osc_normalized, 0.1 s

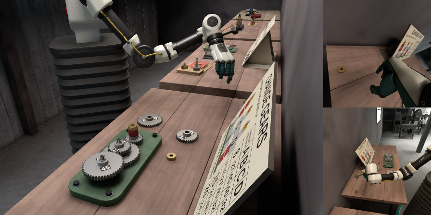R 502 -432 993, 1 0 -100, 10 -100 0, 24, tips 15 20 124, 15 74 126, 6 43 74, -10 41 66, -22 39 59. Base. Camera 36 -1354 1354, 19 88 -44, 97 -22 -3

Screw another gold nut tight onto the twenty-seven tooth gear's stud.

[0.012, 0.000, -0.009, 0.000, 0.000, 0.014, 0.50, 0.000, 0.000, 0.000, 0.000, 0.000, 0.000, 0.000, 0.000, 0.000, 0.000, 0.000, 0.000, 0.000, 0.000, 0.000, 0.000, 0.000, 0.000]
